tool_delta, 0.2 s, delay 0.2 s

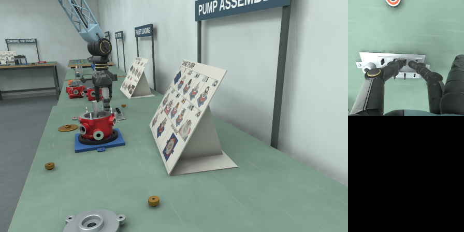R -334 300 1204, 1 100 0, -34 0 94, 11, tips 0 -18 176, 30 122 159, 0 16 178, -30 124 157. Base. Camera 338, -1 28 96, 100 2 0

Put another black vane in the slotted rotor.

R500499500500500499498t500502500i500502498m500498500r500500500 B500500500
